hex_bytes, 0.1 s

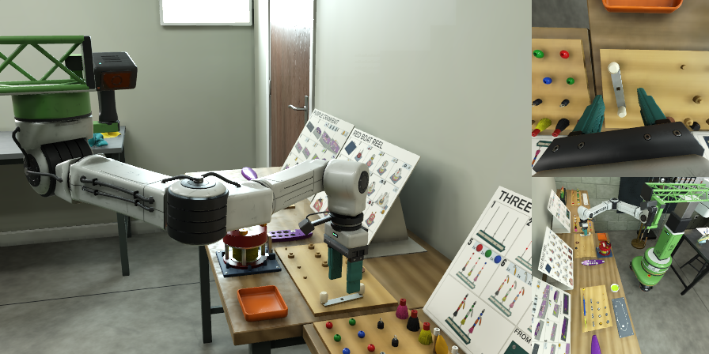R 163 507 979, 0 100 0, -42 0 91, 59. Base. Camera 564, 0 27 96, 100 1 0

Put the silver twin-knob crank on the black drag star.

8167F188380080181DAF2800800800
